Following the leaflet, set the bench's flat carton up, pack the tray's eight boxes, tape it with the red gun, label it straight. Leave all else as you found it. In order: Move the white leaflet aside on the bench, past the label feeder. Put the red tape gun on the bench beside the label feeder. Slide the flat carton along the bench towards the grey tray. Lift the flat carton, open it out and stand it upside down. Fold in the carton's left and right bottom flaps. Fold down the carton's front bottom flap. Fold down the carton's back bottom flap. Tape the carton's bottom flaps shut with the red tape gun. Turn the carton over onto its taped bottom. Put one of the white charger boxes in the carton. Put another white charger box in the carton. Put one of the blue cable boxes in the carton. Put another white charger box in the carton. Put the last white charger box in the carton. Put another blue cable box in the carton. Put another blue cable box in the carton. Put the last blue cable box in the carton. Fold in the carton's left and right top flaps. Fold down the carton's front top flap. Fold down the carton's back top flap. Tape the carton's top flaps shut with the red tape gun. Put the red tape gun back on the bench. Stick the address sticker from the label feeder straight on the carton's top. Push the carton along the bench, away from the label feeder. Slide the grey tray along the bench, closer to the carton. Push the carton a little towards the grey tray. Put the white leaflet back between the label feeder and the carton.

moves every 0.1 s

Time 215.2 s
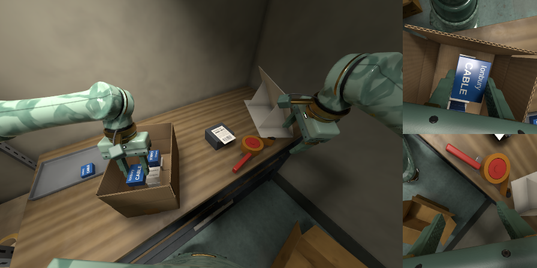C545 R565577320501596526505474596080e621554270 L450598297503596474401499486044e381544285 E503545

L502568499
L500566499
L500552499
L500536500
L500523500
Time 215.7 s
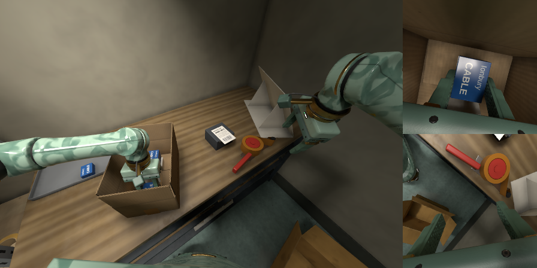C545 R565577320501596526505474596080e621554270 L451625297504596474401500486044e383561283 E503545

L500514500
L500507499
hold
hold
hold
L500499500500500500519
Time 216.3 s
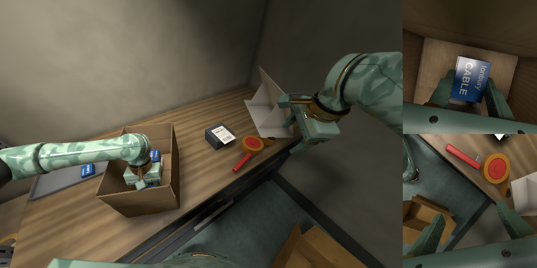C545 R565577320501596526505474596080e621554270 L451631297504597474401500486044e384563283 E503545

hold
hold
hold
L500495500
L500485499
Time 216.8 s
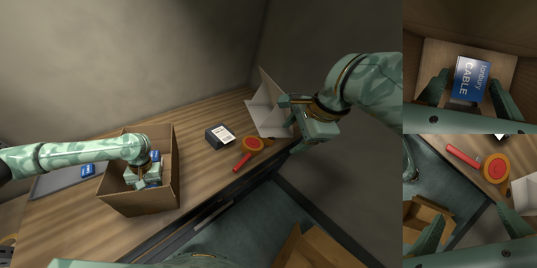C545 R565577320501596526505474596080e621554270 L451630297504597474401500486063e384562283 E503545

L500469499
L500451499
L501439500
L500434499
L497433500
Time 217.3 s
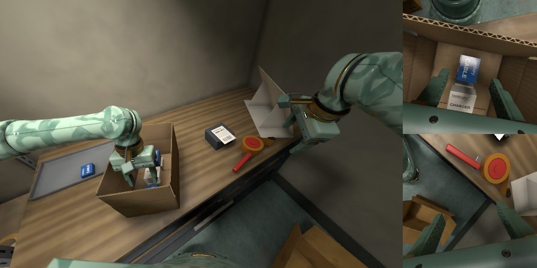C545 R565577320501596526505474596080e621554270 L451605297504597475401500486063e381548284 E503545

L491434502500499500500
L479441507500497501500
L463452513500496501500
L450468519501495501500
L441484523501494501500
